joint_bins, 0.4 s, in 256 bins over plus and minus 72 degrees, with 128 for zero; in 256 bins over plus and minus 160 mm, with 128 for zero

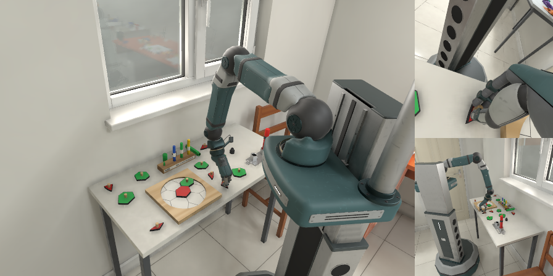R joints 66 73 94 41 -168, 187 -346 28, -6 -18 -98, -23 96 -16, 4, tips 15 35 125, 24 53 126, 6 56 126. Torso joints 791. Base. Camera 418 620 859, -13 -84 -52, -99 12 4

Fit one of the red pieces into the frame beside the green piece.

128 127 129 128 128 65 128 117 127 129 141 128 128 140 127 128 128 128 128
